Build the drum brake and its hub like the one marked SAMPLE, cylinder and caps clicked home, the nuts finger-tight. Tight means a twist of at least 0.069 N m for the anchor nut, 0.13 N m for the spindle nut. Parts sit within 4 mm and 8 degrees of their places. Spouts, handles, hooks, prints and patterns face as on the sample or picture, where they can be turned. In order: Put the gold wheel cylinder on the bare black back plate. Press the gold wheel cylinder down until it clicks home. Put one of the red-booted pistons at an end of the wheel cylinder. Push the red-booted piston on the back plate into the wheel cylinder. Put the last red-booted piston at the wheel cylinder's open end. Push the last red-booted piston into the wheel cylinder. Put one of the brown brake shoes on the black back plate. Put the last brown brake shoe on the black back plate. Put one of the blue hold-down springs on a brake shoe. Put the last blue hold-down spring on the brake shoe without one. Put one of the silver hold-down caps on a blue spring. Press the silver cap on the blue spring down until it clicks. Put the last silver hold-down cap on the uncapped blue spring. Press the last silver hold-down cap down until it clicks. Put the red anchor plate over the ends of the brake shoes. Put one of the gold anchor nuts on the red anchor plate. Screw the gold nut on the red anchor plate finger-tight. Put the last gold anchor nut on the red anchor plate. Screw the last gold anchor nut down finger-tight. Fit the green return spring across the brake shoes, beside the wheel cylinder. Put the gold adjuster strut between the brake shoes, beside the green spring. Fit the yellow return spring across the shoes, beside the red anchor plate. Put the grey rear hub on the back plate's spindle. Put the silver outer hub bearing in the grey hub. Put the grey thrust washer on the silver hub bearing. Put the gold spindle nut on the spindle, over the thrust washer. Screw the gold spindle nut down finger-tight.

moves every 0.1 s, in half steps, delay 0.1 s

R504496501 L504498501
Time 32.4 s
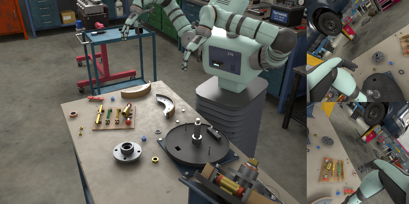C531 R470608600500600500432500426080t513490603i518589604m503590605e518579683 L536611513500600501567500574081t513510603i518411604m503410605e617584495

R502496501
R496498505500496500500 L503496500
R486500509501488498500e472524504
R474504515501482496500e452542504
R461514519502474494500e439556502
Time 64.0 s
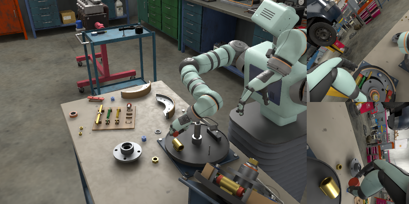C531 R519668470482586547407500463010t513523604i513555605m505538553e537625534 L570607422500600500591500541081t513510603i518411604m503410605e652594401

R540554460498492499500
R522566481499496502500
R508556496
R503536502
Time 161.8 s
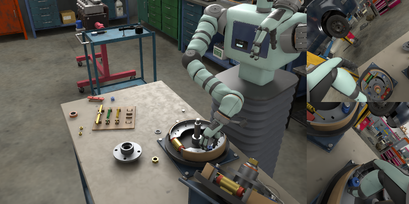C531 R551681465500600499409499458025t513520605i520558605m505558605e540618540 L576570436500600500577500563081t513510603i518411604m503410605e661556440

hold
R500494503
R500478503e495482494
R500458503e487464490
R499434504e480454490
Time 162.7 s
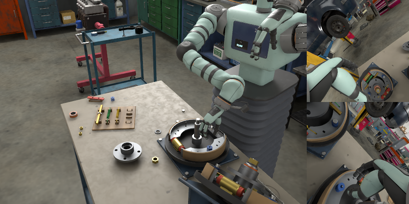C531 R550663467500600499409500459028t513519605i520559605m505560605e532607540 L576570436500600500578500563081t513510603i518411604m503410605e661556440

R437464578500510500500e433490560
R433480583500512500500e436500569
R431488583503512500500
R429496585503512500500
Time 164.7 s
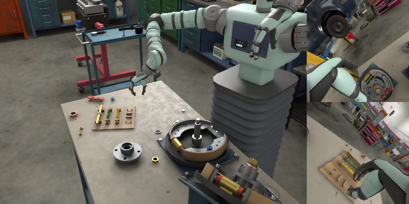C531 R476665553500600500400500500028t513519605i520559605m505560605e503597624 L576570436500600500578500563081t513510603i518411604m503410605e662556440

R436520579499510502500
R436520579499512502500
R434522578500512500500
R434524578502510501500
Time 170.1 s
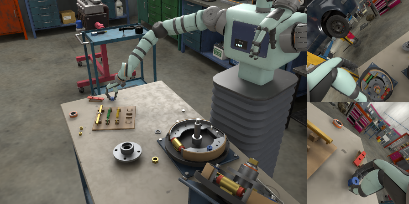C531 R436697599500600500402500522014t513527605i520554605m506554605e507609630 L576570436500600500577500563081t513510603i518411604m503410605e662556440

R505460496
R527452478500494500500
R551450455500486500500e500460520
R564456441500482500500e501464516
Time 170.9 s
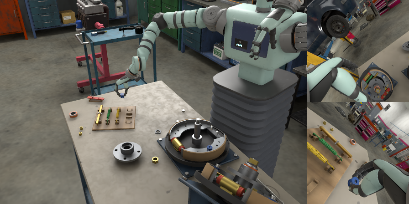C531 R455682580499600500400499504014t513527604i520554605m506554605e508599636 L576570436500600500577500563081t513510603i518411604m503410605e662556440

R578474426501480498500
R578476429500478500500e490502480
R578476429498478499500
R578476426498480499500
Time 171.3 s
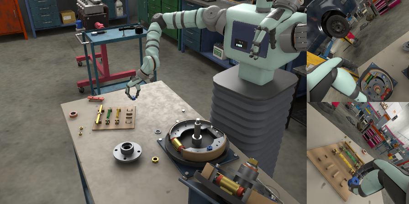C531 R472678564499600501401499488014t513527604i520554605m506554605e507599633 L576570436500600500577500563081t513510603i518411604m503410605e661556440

R577478427500480500500
R577480427501478498500
R577480427500478497500e487518450
R578480429500480500500e487520443
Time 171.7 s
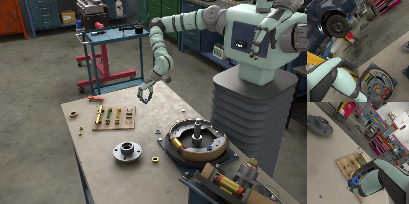C531 R489673548499600501404499473014t513527604i520554605m506554605e504603626 L576570436500600500577500563081t513510603i518411604m503410605e661556440

R578480429500480500500e489522437
R577482427500480500500e491524431
R577482427500478500500e495524426
R578484429498478499500e500522423
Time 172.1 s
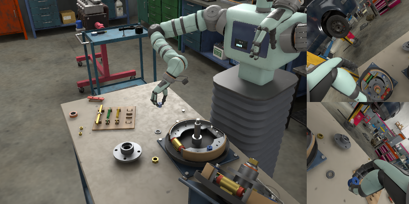C531 R506670532499600501409499458014t513527604i520554605m506554605e502608612 L576570436500600500577500563081t513510603i518411604m503410605e662556440

R578486429498480499500
R577488427500480500500
R575490429500478500500
R569500437498480499500
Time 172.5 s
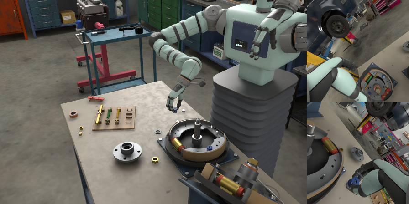C531 R522667516499600501417499444014t513527604i520554605m506554605e503613594 L576570436500600500577500563081t513510603i518411604m503410605e662556440

R558514449498484499500
R534524471
R510528493e508514489
R500518503
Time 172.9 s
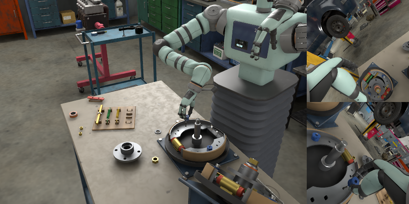C531 R533671506499600501423499437014t513527604i520554605m506554605e507618582 L576570436500600500577500563081t513510603i518411604m503410605e662556440

hold
hold
hold
hold
hold
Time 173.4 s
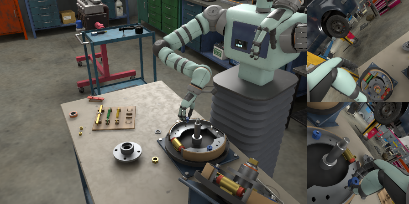C531 R532673506499600500423499437014t513527604i520554605m506554605e508619582 L576570436500600500577500563081t513510603i518411604m503410605e662556440

R499498504
R498498506
hold
hold
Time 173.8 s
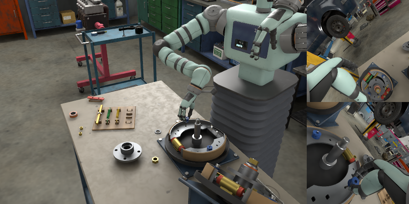C531 R532673506499600500423499437014t513527604i520554605m506554605e508619582 L576570436500600500577500563081t513510603i518411604m503410605e662556440

hold
hold
R502500504
R501504506
R501506506
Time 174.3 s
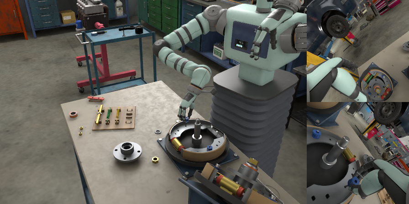C531 R532674507499600500423499437014t513527604i520554605m506554605e508619582 L576570436500600500577500563081t513510603i518411604m503410605e662556440

R500508503
R502508501
R502508501
R500508503
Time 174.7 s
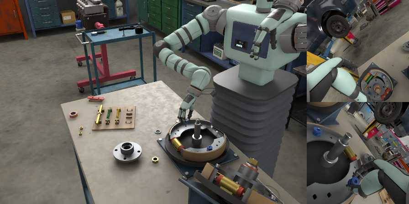C531 R532676507499600500422499437014t513527604i520554605m506554605e508620583 L576570436500600500577500563081t513510603i518411604m503410605e661556440

R500508503
R500508503
R500508503
R500508503
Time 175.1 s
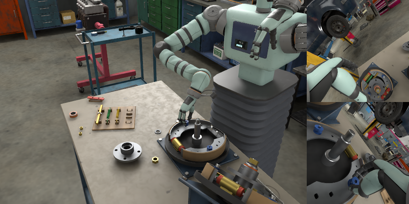C531 R532678507499600500423499437014t513527604i520554605m506554605e509622583 L576570436500600500577500563081t513510603i518411604m503410605e661556440

R500508503
R500508503
R500506503
R500502503
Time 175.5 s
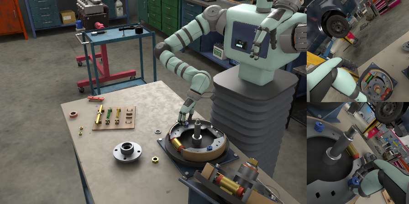C531 R532681507499600500423499437014t513527604i520554605m506554605e509623583 L576570436500600500577500563081t513510603i518411604m503410605e661556440

R500500503
hold
Rt500511497i500495499m499494498
Rt500508498i500496499m499495498
Rt500503500i500499500m500499500
Rt500499500i499501500m501501500
Rt500499500i499502500m501502500
Rt500498500i500502500m500502500
Rt500498500i500503500m500503500
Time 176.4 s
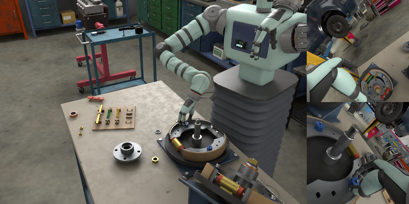C531 R532681507499600500423499437017t512525605i520555605m506555605e509623583 L576570436500600500577500563081t513510603i518411604m503410605e661556440

Rt500494500i500505500m500505500
Ri500504500m500504500
Ri500501500
hold
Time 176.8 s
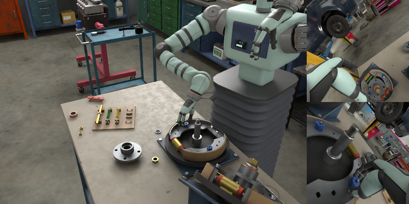C531 R532681507499600500423499437027t512520605i520560605m506559605e509623583 L576570436500600500577500563081t513510603i518411604m503410605e661556440

R500494503
R500482503
R502470501
R502466501
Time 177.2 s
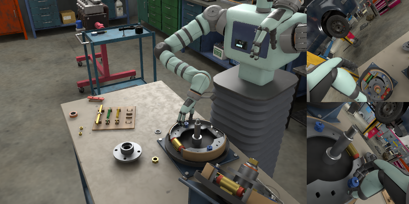C531 R532680507499600500423499437028t512519605i520559605m506560605e509623583 L576570436500600500577500563081t513510603i518411604m503410605e661556440

R500470503e492480497
R500480503
hold
hold
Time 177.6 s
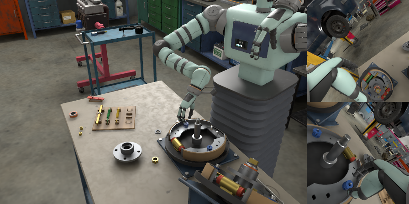C531 R532674507499600500423499437028t512519605i520559605m506560605e508619583 L576570436500600500577500563081t513510603i518411604m503410605e662556440

hold
Ri500502501m500499500
Rt501493501i499509502m499492495
Rt500483501i496519501m499480480
Rt500475499i495524498m499480468
Rt500478497i495520496m502488469
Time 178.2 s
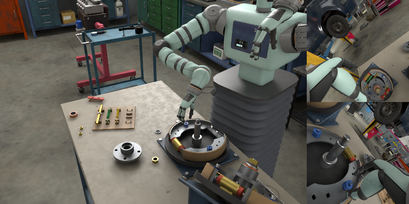C531 R532674507499600500423499437035t513512606i519569607m503549598e508619583 L576570436500600500577500563081t513510603i518411604m503410605e662556440

Ri496511497m501496481
Rm500498492
Rm500499494
hold
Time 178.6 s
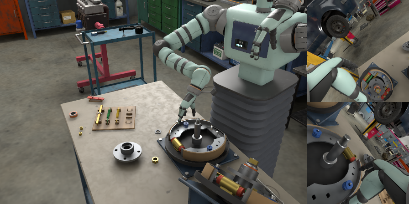C531 R532674507499600500423499437059t512491603i513589604m505537567e508619583 L576570436500600500577500563081t513510603i518411604m503410605e662556440

hold
R500490510500494500500t500510502i499491502
R497482520500488500500t500515502i500485502
R491486536500480500500t500516501i500485501
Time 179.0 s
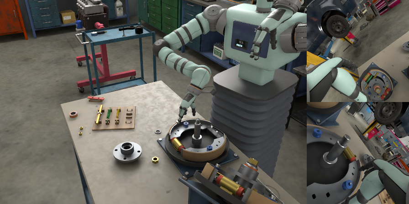C531 R532674507499600500424499435057t512492603i513587604m505537563e507619583 L576570436500600500577500563081t513510603i518411604m503410605e662556440

R489496549500472500500t500511500i500489500
R490506557500468500500t500510500i500490500
R487512560500466500500t500512500i500489500
R487516560501464498500t500503500i500496500
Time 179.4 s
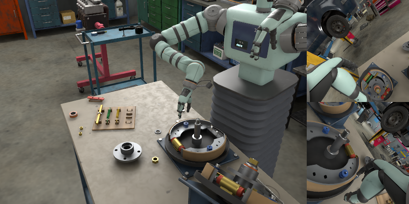C531 R530673517499600500438499422031t513509605i513569606m505536563e503614596 L576570436500600500578500563081t513510603i518411604m503410605e662556440

R489520559501464498500t500505499i500496499m500500499
R489526559500464500500t500500499i500497500m500500499
R488532556500466500500t500503500i500496500m500501500e501472558
R490544550501470498500t500501500i500499500m500500501
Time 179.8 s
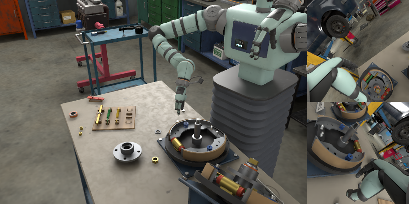C531 R527678529499600500461499408021t513516604i513562605m505536562e502609613 L576570436500600500578500563081t513510603i518411604m503410605e662556440

R492552541501476498500t500506500i500494499m500500499
R496546522t500499500i500499500m500499500
R500534507t500503500i500496500
R500518500500500500500t500501500i500501500m500500501
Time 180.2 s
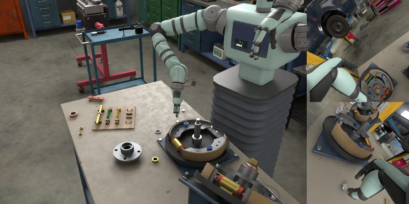C531 R525689538499600500477500403016t513518604i513558605m505536562e504609620 L576570436500600500577500563081t513510603i518411604m503410605e662556440

Rt500501500
hold
R502496501
hold
hold
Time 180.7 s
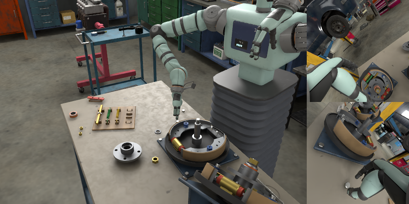C531 R525691538499600500478500403016t513519604i513559605m505536563e504610619 L576570436500600500577500563081t513510603i518411604m503410605e662556440

R502506501498498499500
R500516500498496499500
R500522500
R502524501
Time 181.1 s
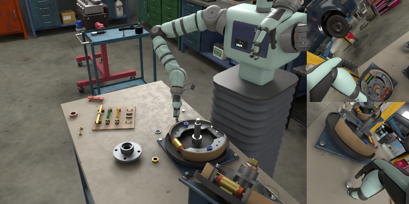C531 R525694538500600500479500402016t513519604i513559605m505536563e505611619 L576570436500600500577500563081t513510603i518411604m503410605e662556440

R502520501
R502516501
R503508502
hold
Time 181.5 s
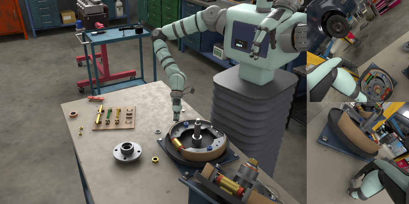C531 R525698538500600500479500402016t513519604i513559605m505536563e506615619 L576570436500600500577500563081t513510603i518411604m503410605e662556440

hold
Rt500504500i500496500
hold
Rt500504500i500496500
Rt500504500i500496500
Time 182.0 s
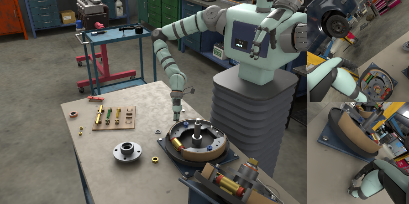C531 R525698538500600500479500402011t513522604i513556605m505536563e506615619 L576570436500600500577500563081t513510603i518411604m503410605e662556440

Rt500504500i500496500
Rt500504500i500496500
Rt500504500i500496500
Rt499504500i500495500
Rt500502499i500497499
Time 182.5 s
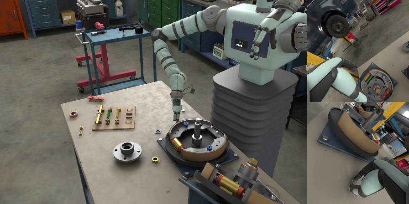C531 R525698538500600500479500402005t513526605i513552606m505536563e506615619 L576570436500600500577500563081t513510603i518411604m503410605e662556440

Rt501507497i502492497m500500498
Rt502513496i503487495m500500497
Rt502514495i502487495
Rm500500497
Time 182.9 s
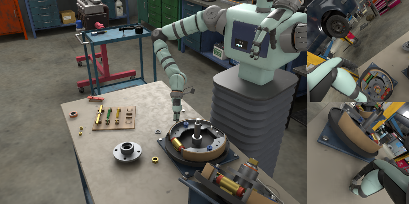C531 R525699538500600500479500402004t513527604i514551605m505536562e506615619 L576570436500600500577500563081t513510603i518411604m503410605e662556440

Ri501487495m500500497
hold
Rm500500497
hold
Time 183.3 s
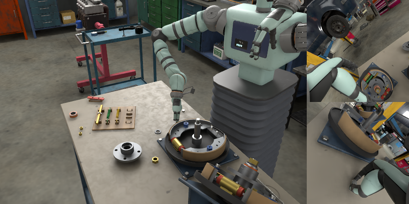C531 R525699538500600500479500402003t513528604i513550605m505537557e506615619 L576570436500600500577500563081t513510603i518411604m503410605e662556440

R500488500
R500472500m500500498
R507452490
R516432472e482464474
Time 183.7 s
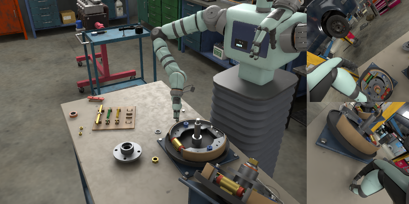C531 R525695537500600500479500402003t513528604i513550605m505537555e505614619 L576570436500600500577500563081t513510603i518411604m503410605e662556440

R529424454500502500500m500501498e481470456
R545430443500504500500e486486442
R557436437500504500500
R562442437500504500500
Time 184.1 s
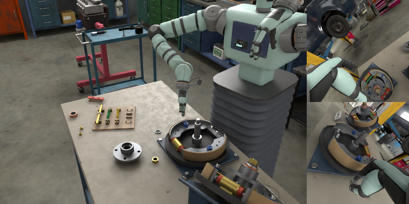C531 R532680527500600500477500403003t513528604i513550605m505538553e502608611 L576569436500600500577500563081t513510603i518411604m503410605e661556440

R566446435500506500500
R563450432e507504400
R555452426498504499500e513496400
R544454418498506499500e520490400
